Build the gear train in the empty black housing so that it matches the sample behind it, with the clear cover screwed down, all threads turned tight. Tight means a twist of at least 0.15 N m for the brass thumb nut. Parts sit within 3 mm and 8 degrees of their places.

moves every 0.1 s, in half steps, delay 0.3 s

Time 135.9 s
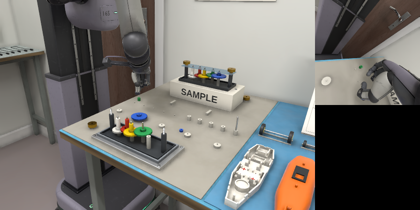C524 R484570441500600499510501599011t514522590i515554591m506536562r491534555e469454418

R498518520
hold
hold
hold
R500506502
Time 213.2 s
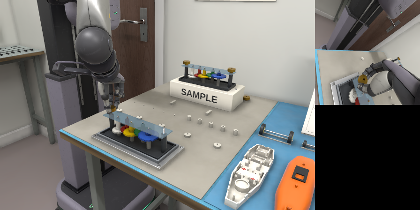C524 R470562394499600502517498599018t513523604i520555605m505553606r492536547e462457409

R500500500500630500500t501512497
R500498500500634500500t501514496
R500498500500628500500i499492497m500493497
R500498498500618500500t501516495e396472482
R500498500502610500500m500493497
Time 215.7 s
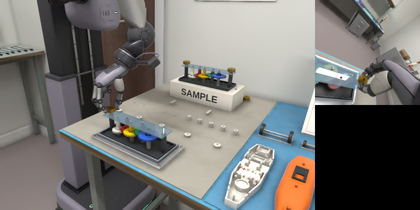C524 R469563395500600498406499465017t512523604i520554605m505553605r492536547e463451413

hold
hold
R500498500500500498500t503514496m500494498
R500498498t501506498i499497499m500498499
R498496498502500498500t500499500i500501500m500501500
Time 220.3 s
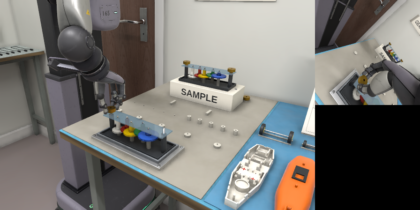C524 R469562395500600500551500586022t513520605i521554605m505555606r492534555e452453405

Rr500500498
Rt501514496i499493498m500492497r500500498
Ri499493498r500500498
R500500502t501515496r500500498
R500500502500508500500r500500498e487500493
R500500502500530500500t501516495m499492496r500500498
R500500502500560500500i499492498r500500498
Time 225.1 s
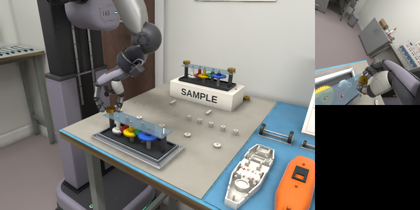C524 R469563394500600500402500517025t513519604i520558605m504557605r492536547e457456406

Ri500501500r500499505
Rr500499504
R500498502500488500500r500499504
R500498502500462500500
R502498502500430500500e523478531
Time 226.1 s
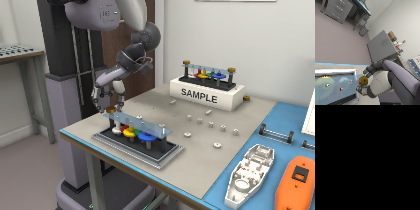C524 R469563394500600500401500484029t513518604i520560605m505560605r492534556e460453409

R501498504500380500500e540478569
R499498506502384502500
R498498508502386502500
R501500506502382500500
R503500505500372498500
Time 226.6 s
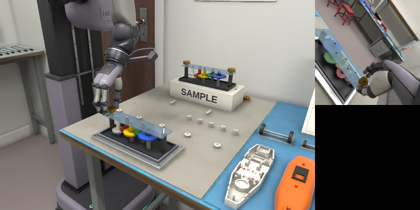C524 R470563393501600499457500410030t513518604i520561605m505560605r492534556e467446423

R505500505501364496500
R505498507501358496500
R503498507500360498500
R501498506500368498500
R499498504498378498500
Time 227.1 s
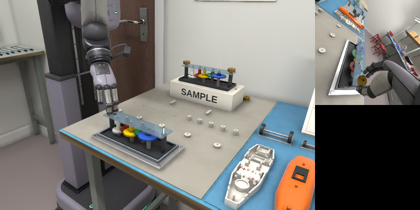C524 R469563394499600500542501409030t513518604i520561605m505560605r492534556e457445414

R498498502498398498500
R496500497496418499500
R497500493496434499500e429526480
R499500494496440499500e509506498
R500500498498438502500e579492511
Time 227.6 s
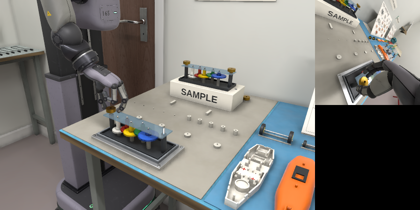C524 R470562395500600502598500479030t513518604i520561605m505560605r492534556e430447402

R502500502498414502500
R501500506500390502500
R497500506502386502500
R495500505504400503500
R495498505502434502500
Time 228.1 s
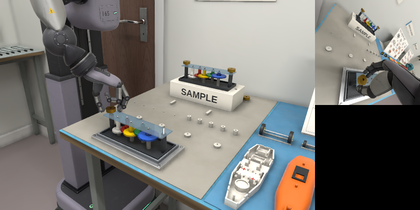C524 R470563394501600499596500528030t513518604i520561605m505560605r492534556e431448401

R497498504
R500498502500488500500
Rt500504500i500497500m500496500
Rt500505500i500496500m500495500
Rt500505500m500495500
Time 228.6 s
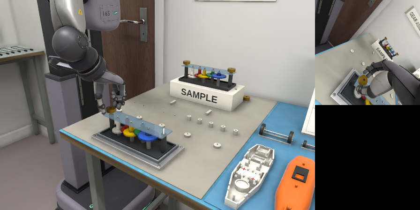C524 R469563395500600500562500578030t513518604i520561605m505560605r492534556e448452404

Rt500504500i500496500m500495500
Rt500502500i500496500m500495500
Rt500499500m500500499
Ri500496500m500500499
R500500502t500502499i500501500m500498499
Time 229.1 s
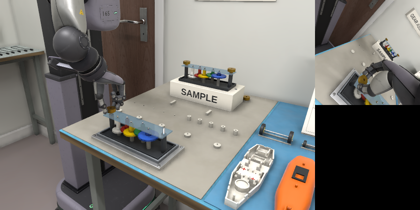C524 R469563394500600500561500579022t513522605i520557605m505556606r492534556e449452404

Rt500509498i499498499m500494499r500500499
Rt501514497i499495499m500492498r500500497
Ri499494499
Rm499492497
Rt501512497r500500498
Ri499495498r500500498
R500500502500504500500t501513496m500492497r500500498
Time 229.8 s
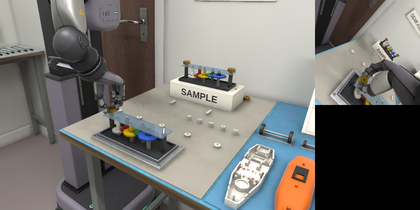C524 R469563395500600500561500579018t513523604i520554605m506555606r492534553e449452404

R502500502500526500500r500500498
R502500502500552500500t501514496r500500498e457488490
R502500500500586500500r500500498
R502500500498606500500m500492497r500501498
R502500500500602500500t500515496m500491497
R500500500500586500500t500516495i499494498m500491496e385500482
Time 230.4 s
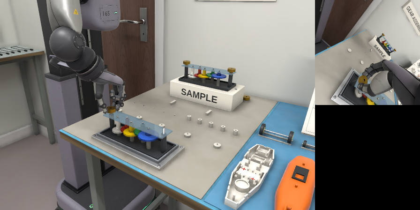C524 R469563395500600500574500567018t513523604i520553605m505554605r492534550e446451403

R502500502502572500500t500517495r500501499e397510484
R501500504502566500500e446502494
R503500505504570501500
R504500503502580502500
R502500500500590502500
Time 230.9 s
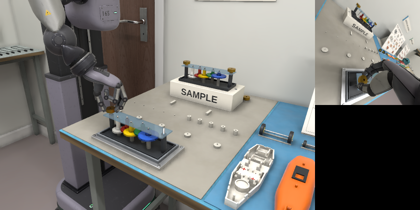C524 R469563394501600499600499507018t513523604i520553605m506554605r492535548e425449400

R500500498498604502500
R501500496498618502500
R499500496498628502500
R498500498498632502500
R498500498498632502500
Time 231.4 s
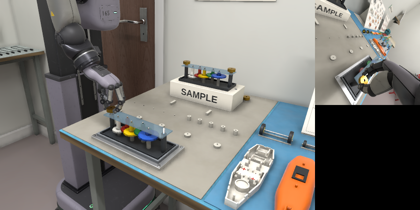C524 R470563395500600501585500447018t512523604i520553604m506554605r492536547e437446404

R498500500498632502500
R498498500498628502500
R502500500496624499500e561508561
R502500500496622497500e514512503
R502500502498626498500
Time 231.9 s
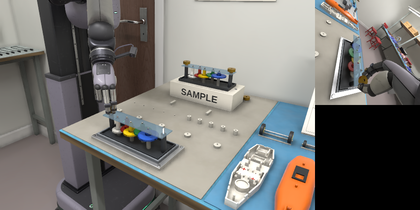C524 R469563394499600501508501400018t512523604i520553604m506554605r492536547e461445417

R500500502502630498500t504517495i499496499m499490496r500501499
R500500502502632500500
R499500504502634500500
R499500504502634500500
R498500502502622500500
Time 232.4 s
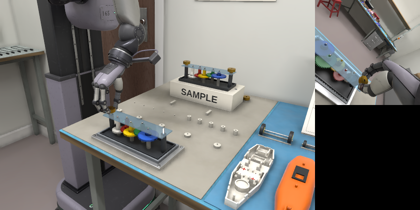C524 R469563394500600499426500432018t511523604i520553604m506554605r492536547e465448419

R498500502502604500500
R500498502500572500500
R500498502500540500500
hold
hold
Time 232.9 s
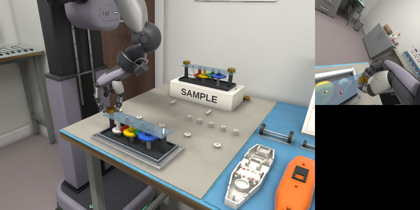C524 R469563394501600500401500512017t513523604i520553605m505554605r492536546e458455407

hold
Rt501515496
Rt500507498i500498499m500496498
Rt500499500i500501500m500501500
Rt500498500i500502500m500502500
Rt500497500i500503500m500503500
Rt500496500i500504500m500504500
hold
R500498502m500503500r500499503
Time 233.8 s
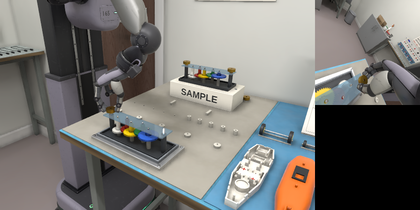C524 R469563394501600500403500523021t513521605i520555605m505556605r492536546e456457405

Ri500502501r500497505
Rr500498506
Rr500498505
R500498502500482502500t499500500i500501500r500500504
R500498502500456500500r500500503
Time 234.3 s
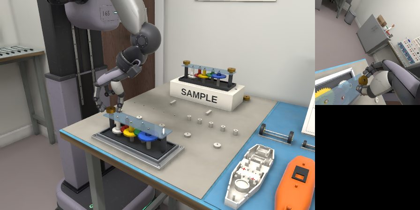C524 R469563394501600500403500523029t513518605i520559605m505560605r492534550e456457405

R502498502500424500500e528478534
R502498502498396500500
R502498502498378500500
R502498502500372500500
R502498502500370500500
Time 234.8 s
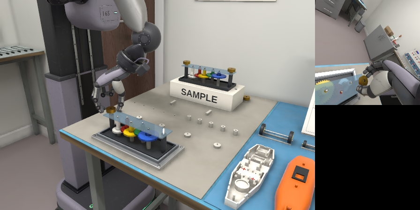C524 R469563394500600501400500495030t512518605i520561605m505560605r492534555e458455407

R502498502500368500500
R501498504500370502500
R501498506500376502500e502484521
R501498506502376502500
R501500506502374500500
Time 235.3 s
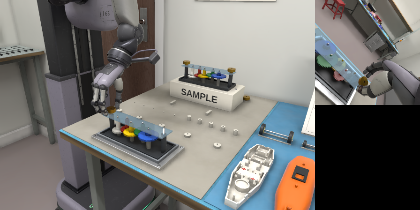C524 R469563393500600500445500417030t512518605i520561605m505560605r492534555e465447419

R503500505502370498500
R505500507501368496500
R505498507501368496500
R503498507501366496500
R501498504500374498500
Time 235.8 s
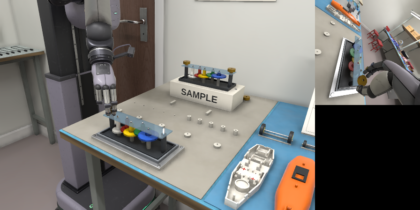C524 R469563394498600500523501403030t512518605i520561605m505560605r492534555e459445416

R498498502498386498500
R498498502498398498500
R498498500498416500500
R496500497496434499500e375546472
R497500493496450499500e432532485
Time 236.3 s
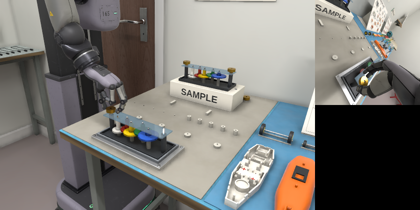C524 R470563395500600501594500466030t512518605i520561605m505560605r492534555e435446403

R499500496496458499500
R500500500498460502500
R501500504500460502500
R501500504500458502500
R502500502500438500500
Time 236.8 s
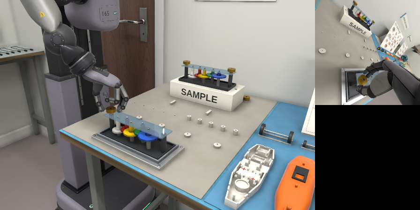C524 R469563394501600500600499509030t512518605i520561605m505560605r492534555e415452398

R500498502500408500500e606506512
R499500504502384500500
R499500506502372502500
R497500504502382502500e600530521
R497498504500400502500e590526528
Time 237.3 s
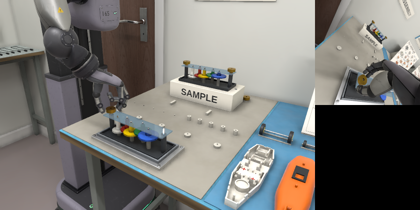C524 R469563394501600499585500553030t512518605i520561605m505560605r492534555e434449401

R497498504500434500500
R500498502500464500500
hold
Rt500503500i500497500m500498500
Rt500505500i500494500m500495500
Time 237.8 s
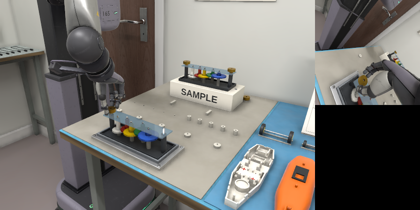C524 R469563395500600500529500596030t512518605i520561605m505560605r492534555e454454405

Rt500505500
Rt500505500i500494500m500495500
Rt500505500i500494500m500495500
Rt500499500i500496500m500499500
R500500502t501506499i499497499m500497499
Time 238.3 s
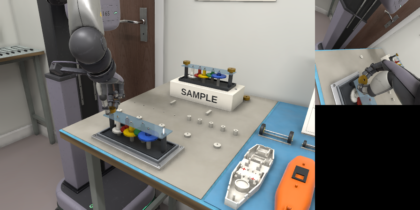C524 R469563394500600500525500597022t512522605i520556606m505556605r492534555e455455406

R500500502t501513496i499495497m500495497r500500498
Rt502519494i498492497m499492496
Rr500500497
Ri498491498m499491497
Rm500491497r500500498
R502500502500502500500i499491497r500500498
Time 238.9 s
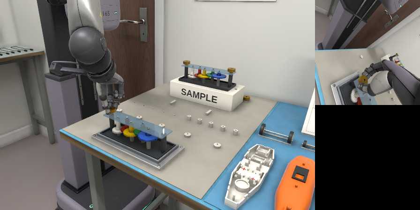C524 R469563394500600500526500597017t513524604i520553605m505555605r492534554e455455405

R502500502500522500500
R502500502500550500500t501517495r500500498
R502500502500584500500
R502500500500610500500r500500498
R502500500500628500500
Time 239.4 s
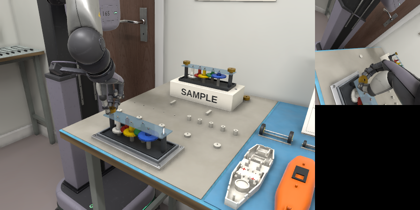C524 R469563395500600500528500596017t513524604i520553605m505555605r492534551e455455405

R502500498500634500500e386472480
R502500498500622500500r500501499
R502500500502602500500
R502500502502586500500e419500488
R503500505504580501500e493490505
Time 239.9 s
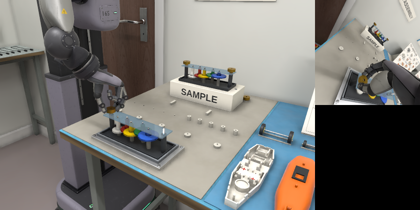C524 R469563394501600499591500541017t513523605i520553605m505554605r492534548e441450402

R504500503502588502500t500518494r500501499
R504500501500598502500
R500500498498610502500
R501500496498624502500
R499500496498632502500t504518494i499494498
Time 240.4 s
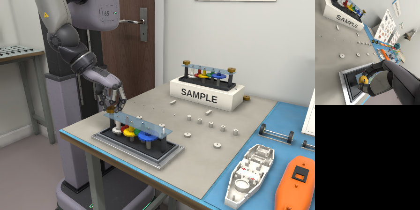C524 R470563395501600501597500476017t511523604i520552605m505554605r492535547e430447401

R499500496498638502500
R498500498498636502500
R498500500498630502500
R498500500498624502500e588506591
R502500502498616500500e561508563
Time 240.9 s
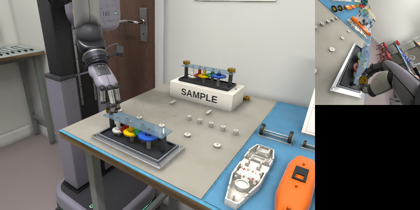C524 R470563394500600501541501409017t512523604i520552605m505554605r492536547e454445412

R502500502498612498500e515510507
R502502502498616498500e483514460
R500500502500626498500
R500500502502634500500
R499500504502638500500
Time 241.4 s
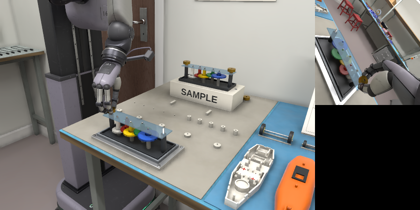C524 R469563394500600499457499410017t512523604i520552605m505554605r492536547e469446426

R499500504502628500500
R498500502502610500500
R498498502502576500500e480522468
hold
R500498502500516500500
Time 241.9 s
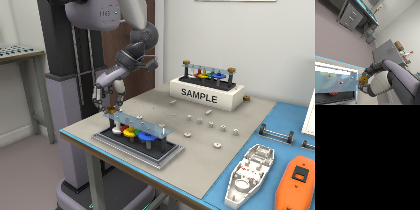C524 R469563394500600500402500480017t512523604i520552605m505554605r492536547e462452412

hold
hold
hold
Rt502512497i499495499m500494498
Rt500503500i500499500m500499500
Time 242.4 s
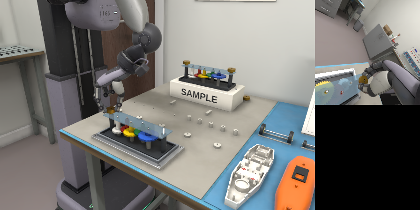C524 R469563394500600500400500506017t512523604i520552605m505554605r492536547e459455408

Rt500499500i500501500m500501500
Rt500498500i500502500m500502500
Rt500497500i500504500m500504500
Rt500496500i500506500m500505500r500500501
Rt501497500r500499504
Ri500504500
Rr500499505
Rr500499505
hold
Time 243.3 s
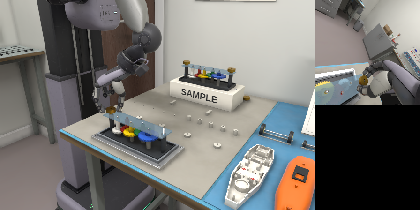C524 R469563394500600500400500506029t512518604i520559605m505560605r492535549e459455408

hold
R500498502500492500500r500500501
R500498502500468500500
R502498502500436500500
R502498502498402500500
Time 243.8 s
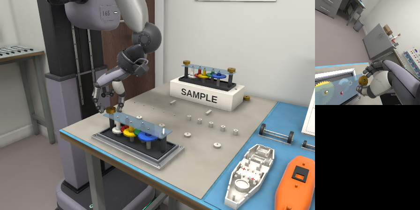C524 R469563394500600500400500506030t513518604i520560605m505561605r492534555e459455408

R502496502498378500500e535462562
R502498502500364500500
R501496504500364500500
R501498506500374500500e543476582
R499498506502384502500
